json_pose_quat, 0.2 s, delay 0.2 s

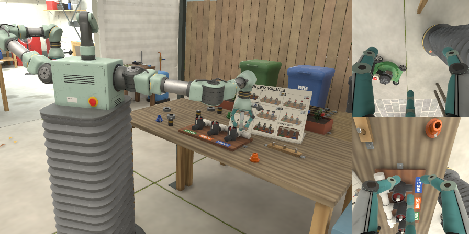R 237 -707 128, 1 1 -100, -50 87 0, 50, tips 0 -33 147, 29 17 147, -29 16 146. L 333 384 314, 0 0 -100, 0 -100 0, 142, tips 0 82 147, 71 -41 147, -71 -41 147. Base. Camera -1198 -711 644, 92 22 -32, 24 -97 2
{"right": {"position": [0.237, -0.707, 0.128], "rotation": [0.004, -0.259, 0.966, 0.003], "gripper": 0.050, "thumb": [0.000, -0.033, 0.147], "index": [0.029, 0.017, 0.147], "middle": [-0.029, 0.016, 0.146]}, "left": {"position": [0.333, 0.384, 0.314], "rotation": [0.000, 1.000, 0.000, -0.001], "gripper": 0.142, "thumb": [0.000, 0.082, 0.147], "index": [0.071, -0.041, 0.147], "middle": [-0.071, -0.041, 0.147]}, "base": [0.000, 0.000, 0.000]}

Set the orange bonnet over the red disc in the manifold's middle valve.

{"right": {"position": [0.174, -0.745, 0.112], "rotation": [0.000, 0.131, 0.991, 0.001], "index": [0.029, 0.016, 0.147]}}
